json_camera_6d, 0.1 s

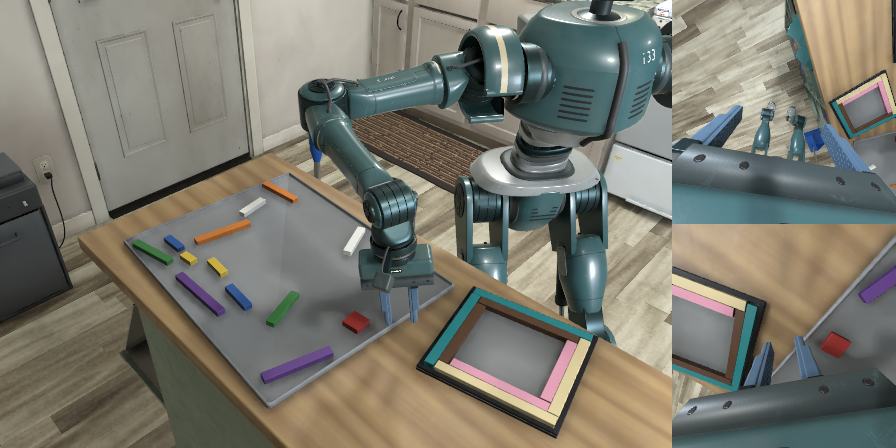R 105 146 948, 13 84 53, -99 9 10, 30. L 642 -58 789, 0 81 59, -99 9 -12, 110. Base. Camera 1602, 0 -81 -59
{"right": {"position": [0.105, 0.146, 0.948], "rotation": [-0.039, 0.538, -0.842, -0.990, 0.093, 0.105], "gripper": 0.030}, "left": {"position": [0.642, -0.058, 0.789], "rotation": [0.145, 0.584, -0.799, -0.989, 0.086, -0.117], "gripper": 0.110}, "base": [0.000, 0.000, 0.000]}

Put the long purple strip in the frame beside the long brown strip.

{"right": {"position": [0.054, 0.139, 0.960], "rotation": [0.085, 0.537, -0.839, -0.989, 0.145, -0.008], "gripper": 0.030}, "left": {"position": [0.642, -0.058, 0.789], "rotation": [0.145, 0.584, -0.799, -0.989, 0.087, -0.117], "gripper": 0.110}, "base": [0.000, 0.000, 0.000]}
